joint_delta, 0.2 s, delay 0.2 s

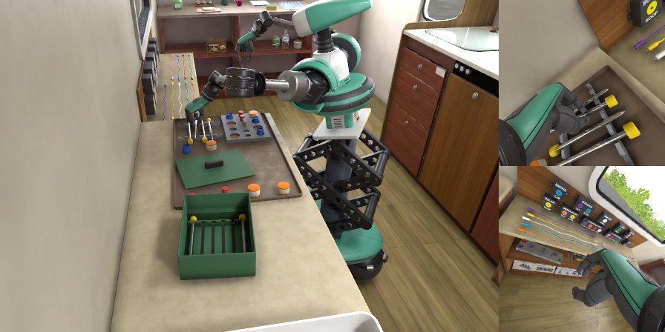R joints 106 66 -73 112 76 -77 37, 559 -233 179, 0 1 -100, 99 17 0, 30, tips 15 25 124, 24 69 125, 7 69 125, -10 40 66, -21 39 60. L joints -48 124 52 116 60 -74 100, 554 266 35, 0 0 -100, -82 -57 0, 0, tips 15 -37 124, 17 -56 126, 6 -44 68, -10 -40 60, -21 -40 55. Torso joints 154. Base. Camera -277 1524 779, 35 -77 -54, -91 -42 0

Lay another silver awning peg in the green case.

R500500500500500500500501t500500500i500500500m500500500r500500500l500500500 L606344482586517450387500t501491497i501509497m500500496r500499496l500499497 B500500500
